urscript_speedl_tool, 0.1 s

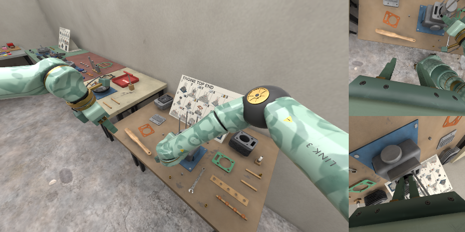R 35 507 389, 24 66 71, -74 -35 58, 12. L -238 341 335, 18 96 19, 72 0 -70, 55. Base. Head 0 41. Camera 642, 0 66 75, 100 0 0

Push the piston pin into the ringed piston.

speedl(in_tool([-0.015, 0.000, 0.018, 0.00, 0.00, 0.00]), a=5) # right
rq_move(255) # right
speedl(in_tool([0.000, 0.000, 0.000, 0.00, 0.00, 0.00]), a=5) # left
rq_move(127) # left
set_base([0.000, 0.000, 0.00])
set_head([0.00, 0.00])
